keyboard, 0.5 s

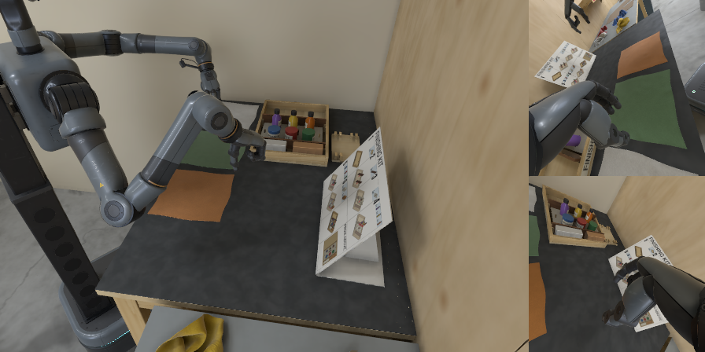R -39 604 783, -1 100 0, 84 1 55, 39, tips 17 9 124, 27 84 125, 6 44 75, -13 40 67. L -221 708 1314, 2 100 2, -39 -1 92, 46, tips 17 -15 124, 26 -78 124, 6 -78 125, -13 -40 66. Base. Camera 1679, 1 64 77, 100 -1 0

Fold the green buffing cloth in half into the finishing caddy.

R> s2 L> d2 f1 s2 B -38 -1 2.3
